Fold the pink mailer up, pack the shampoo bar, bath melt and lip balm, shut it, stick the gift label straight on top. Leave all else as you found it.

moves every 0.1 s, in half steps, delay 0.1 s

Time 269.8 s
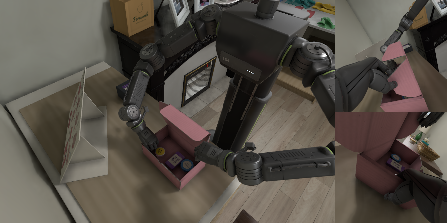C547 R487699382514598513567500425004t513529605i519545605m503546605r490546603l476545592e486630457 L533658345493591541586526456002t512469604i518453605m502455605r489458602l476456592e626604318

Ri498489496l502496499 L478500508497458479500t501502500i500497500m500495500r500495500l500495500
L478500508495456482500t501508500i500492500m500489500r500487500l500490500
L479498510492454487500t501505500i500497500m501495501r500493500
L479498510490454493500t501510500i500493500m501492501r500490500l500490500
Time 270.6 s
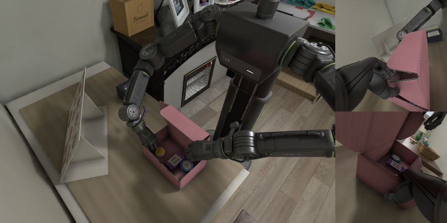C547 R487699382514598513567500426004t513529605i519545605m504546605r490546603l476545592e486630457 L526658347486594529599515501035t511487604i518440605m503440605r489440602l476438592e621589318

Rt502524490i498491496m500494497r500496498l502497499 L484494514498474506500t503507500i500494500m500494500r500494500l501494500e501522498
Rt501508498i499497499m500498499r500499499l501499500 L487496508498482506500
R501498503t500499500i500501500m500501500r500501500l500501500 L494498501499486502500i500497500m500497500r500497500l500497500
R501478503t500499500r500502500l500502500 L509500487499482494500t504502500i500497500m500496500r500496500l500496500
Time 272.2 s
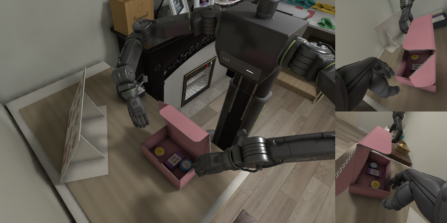C547 R477660389513599505529501404035t512515604i518563606m503564605r490563602l477565592e477609481 L534657330501598520599501489030t512482604i518440605m503440605r489439602l477437592e627590318

R508442543504552500500t500502500i500498500m500498500r500499500l500499500 L499500483496552500500t500497500i500502500m500502500r500503500l500502500
R527448543507552500500t501506499i500496499r500499500 L495506492497552501500t500495499m500501500l500503500e459522497
R543456544510552499500t500498500i500500501 L490512505498552499500t501486497i500507498m500503499
R559464545513552499500i500501500m500499500 L480520520500552500500t500499500i500501500m500500501
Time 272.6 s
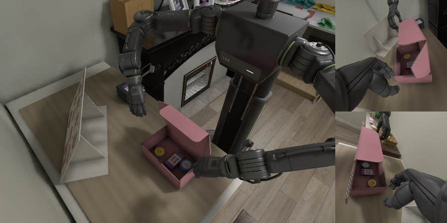C547 R479652396514599505501505400027t513520604i518559605m503562605r490561602l477564592e478603491 L533658328507598517593500462022t513476603i518442605m503441605r489442602l477440592e622593317

R571468546516552498500l500499500 L473528535501552498500t501491498i500506499m500503500
R578472546517552496500 L466536545501552498500t500506502i500499501m500501501
R579478544517550496500 L462542552501552498500t500496500i500502500m500502500
R565498535514540497500 L465560551501546498500t499506502i500497501m500500501
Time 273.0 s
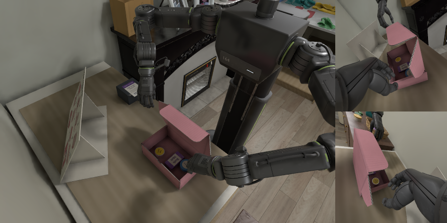C547 R490647403517598508474513404031t513518604i518561605m503561605r490561602l477563592e479600496 L529663334512598515579500438018t513475604i518445605m503443605r489442602l477440592e611598318

R549518527511530498500 L469576544503540499500m500499500e417548522
R528524516 L479582532501526498500m500499500
R516518508 L490576520
L497554508500506500500
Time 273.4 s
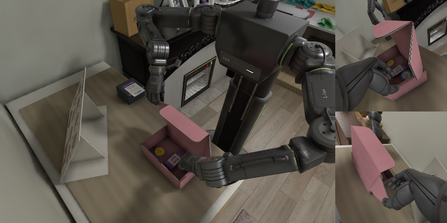C547 R496650406519598511463517409031t513518604i518561605m503561605r490561602l477563592e479601497 L525674339516598514567500426023t512478605i518443606m503442605r489442602l477440592e600605321

hold
Lm500501500
hold
hold
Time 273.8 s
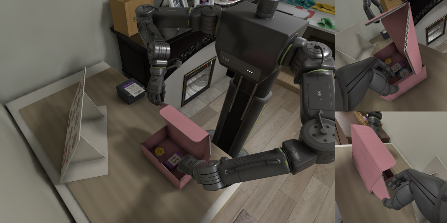C547 R496650406519598511462517409031t513518604i518561605m503561605r490561602l477563592e479601497 L525678339516598514566500425023t512478605i518443606m503443605r489442602l477440592e599607322

hold
hold
R502498501
hold
L503498499
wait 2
R501516503t500501500i500499500m500499500r500497500l500497500 L502526501
R498532503t500507499i500496499m500498499e500506500 L502554504
R497544505t500501500i500498500m500498500r500499500l500499500 L501584506500498500500
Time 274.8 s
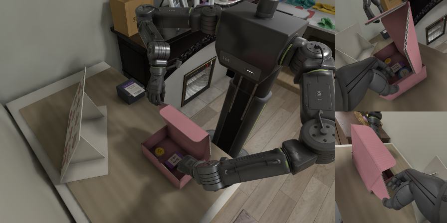C547 R496651406519598511462517409030t513518604i518561605m503561605r490560602l477561592e479601497 L525680339516598514566500425023t512478605i518443606m503443605r489442602l477440592e598609323

R495546504t500504500i500498500r500499500l500499500 L501596506
R498534503t501514497i500493499m500496499 L501590506e475552524
Rt500502501i500497500m500496500r500496500l500496500 L502576504t500496500i500503500m500503500r500503500l500502500
Rt500501501i500497500m500496500l500495500 L501554503t500494500i500506500m500505500r500505500l500505500
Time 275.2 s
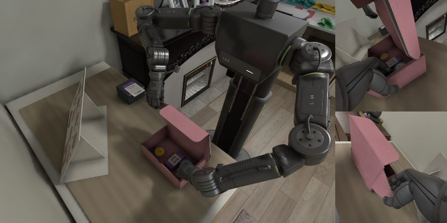C547 R495658407519598511462518409016t513528603i518555604m503557605r490558602l477560592e479603497 L524693340516598515567500426023t512478605i518443606m503443605r489442602l477440592e595617326

Rt499498502i500498501m500496501r500496500l500495500 L502538501t500494500m500505500r500505500l500505500
Rt500502501m500496501r500496500l500494500 Lt500494500i500506500m500506500r500505500l500506500
Rt500504500i500496500m500495500r500496500l500494500 Lt500494500i500506500m500505500r500505500l500506500
R499500497497496501500t500505500i500495500m500494500r500496500l500494500 Lt500494500i500506500m500506500r500506500l500506500
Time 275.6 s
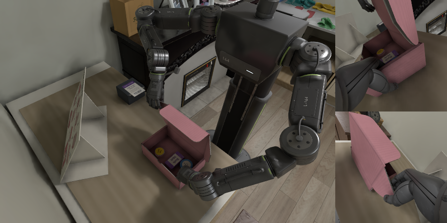C547 R495658407519598511462517409013t513527605i518553605m503552606r490553602l477553592e479603497 L524699340515598514567500426009t512471605i518449606m503450606r489448602l477447592e594620327

R496500495494488501500t500505500i500495500m500494500r500496500l500494500 L503504499t501494498i500504499m500502499r500507500l500507500
R492500490487478501500t500505500i500495500m500495500r500496500l500494500 Lt502482492i499509496m500504497
R489498488483470501500t500505500i500494500m500494500r500496500l500495500 Lt504472485i499514493m500507496r501505498l501502500
R488498485481464500500t500509497i499495498m500498499r500493500 Lt504469483i499515492m501507496r501506497l502502499
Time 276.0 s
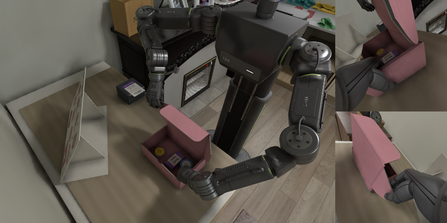C547 R494658406518598509469514406004t513531605i518549606m503546606r490548602l476546592e480603498 L524699340515598514567500425005t513470605i518453605m503452605r489453603l476453592e594620327

R488500482479460499500t502520491i499490495m500496497 Lt504469484i499515493m501508497r501507497
R489500481478460498500t504530483i499485492m501495495 L503502499501498498500r501506498l501502499
R491498480476460496500i499484492 Ll501501500
R492498478476460496500t503526486i499482492m500494498r500498500l500499500
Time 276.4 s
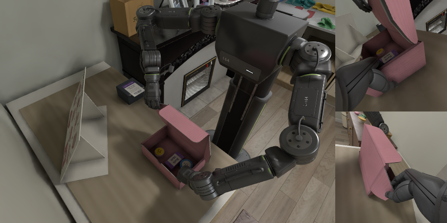C547 R492658403518598501491502400000t514536603i518548605m504543603r490542602l477544592e480604499 L524699340515598513567500425004t513469604i517453605m504453605r489453603l476453592e594620327

R492500478476458496500i499481492m500494498
R495500478477458495500t502524487
R496502476478460493500i503482492
R499500476479460491500
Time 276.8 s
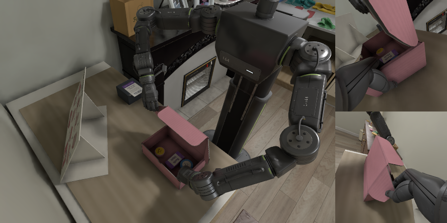C547 R491658400520598494510492401000t515536603i515548605m504542604r490541602l476543592e480606498 L524699340515598514567500426004t512469604i517453605m504453605r489453603l477453592e594620327

R500502474480460490500
R502500475480458490500t500524487e495528463
R504502476480458487500e494526458
R506502476480458487500e496530455
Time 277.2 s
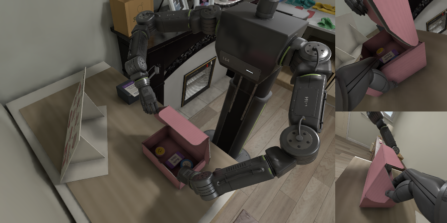C547 R490658396527596489530481407000t514536603i516547605m504543604r490541602l476543592e479609493 L524699340515598513567500426004t512469604i517453605m504453605r489453603l477453592e594620327

R506500476483460486500
R509500479484464487500
R508500484488470490500t500523487m500493496
Lt504470484i500513494m500506497r501507497l500502499
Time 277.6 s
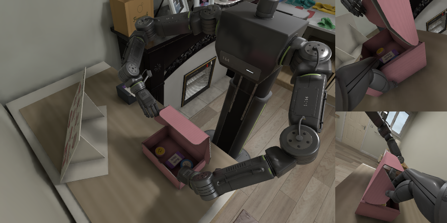C547 R491659393535593487547470417000t514536603i516547605m504543604r490541602l476543592e479614487 L524699340515598513567500425004t512469604i517453605m504453605r489453603l477453592e594620327

R506500494496490495500
hold
Rt499522488
hold
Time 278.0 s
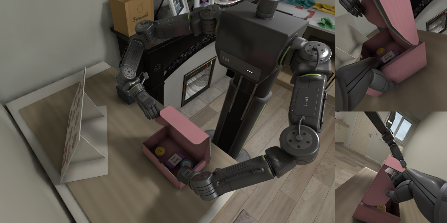C547 R491659392538591487551467421000t514537603i516548605m503543604r490541602l476543592e479615485 L524699340515598513567500425004t513470604i519454605m504453605r489453603l476453592e594620327

hold
R507496500503506499500t499518492i500484493m501493497
R512496500504512498500t500507497i501494498m500497499
R514494500509522497500t501500500i501501500m500501500
R517494496513530494500m500500499 Li497512495l502502499
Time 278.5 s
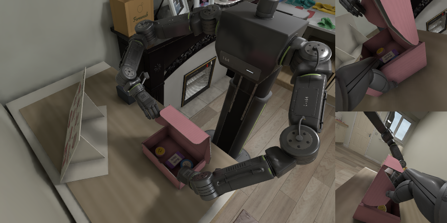C547 R492658392538591487548468418000t513535603i515547605m503544605r490540602l476543592e479614487 L524699340515598513567500425004t513470604i519454605m504453605r489453603l476453592e594620327

R514494490519536493500t500500499i500501500m500501499r500502500l500502500
R510496485520540494500i500501500r500501500
R506498480521542497500t500499499i500504500m500503500r500504500l500504500 Ll501501500
R505500477520544499500t501498500m500505500r500506500l500505500
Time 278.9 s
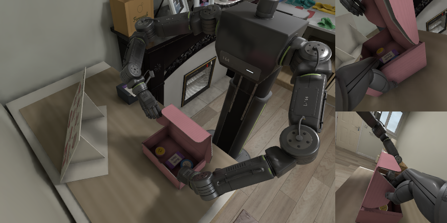C547 R493658391539591488531475408003t512532603i516549605m503546604r490542602l477544592e479612488 L524699340515598513567500425004t512469604i517453605m504453605r489453603l477453592e594620327

R505500477517544504500t501491500i501509500m500511500r500516501l500513500e492468495
R505498477513544506500t501494501i501503500m500505501r500509500l500508500e491464492
R507498478509546508500t501489500i501507500m500508501r500507500l500510500e491460492
R508496477505546510500t502493500i501503500m500503501r500504500
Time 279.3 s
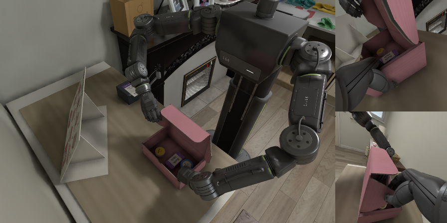C547 R494658387535593488509484402019t512523604i517555605m503554605r490554602l476555592e477606488 L524699340515598513567500425004t512469604i517453605m504453605r489453603l477453592e594620327

R510496478501544510500t502489500i501508500m500508500r500509500l501509500
R511496479496542507500t503495500i501502500m500503500r500505500l500504500
R511496479495536504500t503492500i500506500m500507500r500508500l500507499
R510496480493528503500m500505500r500506500l500505499 Lt502477490i500510496m500504498r501506497l500501499
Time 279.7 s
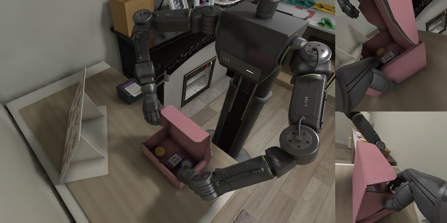C547 R494658384527595482487485402037t511511604i518561605m503561605r490561602l477563592e477604487 L524699340515598513567500425004t512469604i517453605m504453605r489453603l477453592e594620327

R507496485494518501500i500504500l500505500 Lt501492498i500503499m500501500r500502499l500501500
R503498492497512501500t504498500i500503500m500504500r500504500l500504500 L503498502t500501500i500499500m500499500r500499500l500499500
R489498510504518500500i500503500m500504500r500503500l500503500 L504474500t500501500i500498500r500498500
R476500530513528499500i500503500 L506444499501500498500t500501500i500498500m500498500r500498500l500498500
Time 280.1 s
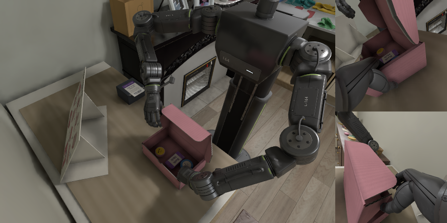C547 R495657382525594478477483404048t513506604i518566605m503566605r490567602l477569592e477605487 L524699340515598514567500426007t512472605i517452605m504452605r489452603l476452592e594620327

R465498544518536498500t502502500 L504404498t501501499i500497500m500497500r500497500l501497500e519442474
R461496553521542497500t501503500 L504374500l501497500e524426470
R466496552520544494500t501504501 L507358497500498500500t501506499i500492500m500492500r501493500l500493500e534416470
R476494549518546490500t500504501 L511356490500492500500t500510500i500490500m500490500r501493499l500490500e542418472
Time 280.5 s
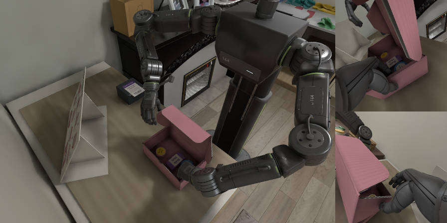C547 R490657388522596482460492409050t514506604i518568605m503569605r490569602l477570592e478604492 L525686340515598514567500426012t513474604i517449605m504449605r489449603l477449592e598610323

R487492542516548486500t500504501 L521372475499478502500t500508500r501492499e558426473
R497492538514548483500t498502500 L531396463499466502500i501495500r500494500l500493500
R505490537512546482500 L540420452499456502500t500501500
R505490537510546480500 L544436450499450502500t500502500i501498500m500498500r500496500l500496500
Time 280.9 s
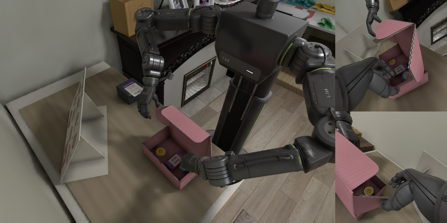C547 R487656394525595484438503421046t514510605i518568605m503569605r490569602l477570592e479604495 L527667336513598514575500434030t513482604i517440605m504440605r490440602l477439592e609599319

R508490536509546482500 L544446454500448500500t500507500i500492500m500493500r500492500l500492500
R508492536508546481500e503492509 L538454463500448500500t500507500m500492500r500492500
R509492534508546481500 L532464476503448499500l500494499
R511492531508548481500t500497500i500503500m500503500r500503500l500503500 L528474487504448498500
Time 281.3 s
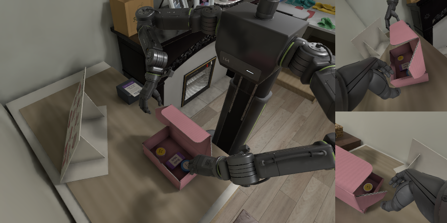C547 R488655400531593481422513439046t513510605i518568605m503569605r490569602l477570592e479603498 L533659329509598517590500456043t512488604i518433605m504433605r489432602l477431592e621594317

R516494527506548480500t500495500i500505500m500505500r500505500l501503501 L523484498508450495500e541470503
R521496523505548482500 L519490508509450494500e529474502
R526500519502548482500 L517492514509450494500e527474503
R531502515500546486500l500502500 L516494515509448494500e524474504
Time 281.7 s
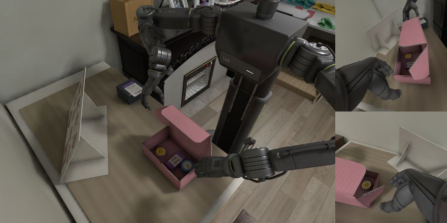C547 R491654404535590475411523461055t513506605i518573605m503573605r490573602l477574592e479603498 L537656328506597522598498482045t512489604i518432605m504431605r489431602l477429591e628590318

R525502509499534490500 L515494517510448495500e521474504
L515496517510448495500e521480504
L514494519510450495500e524490504
L516494520510450495500e517496504
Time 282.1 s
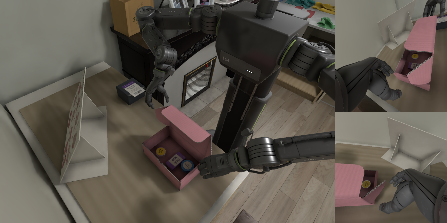C547 R494654405535589469407528477056t513505605i518573605m503574605r490573602l478574592e479604497 L539656331502596527599495509045t512489604i518432605m504431605r489431602l477429591e631586318

L517496518510450492500e522504502
L517496518510448492500e522510502
L517496518510448492500
L517496518509448494500
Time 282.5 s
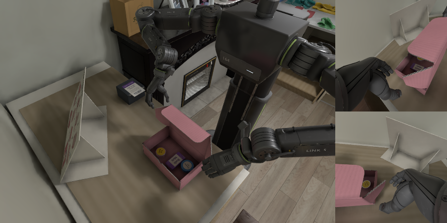C547 R494654405535588469407528477056t513505605i518573605m503574605r490573602l478574592e479604497 L541655334498595532593490535045t512489604i518432605m504431605r489431602l477429591e635587319

R502498501 L515494517510448495500
L515494517510448495500
L515494517510448495500
L516496520509450494500
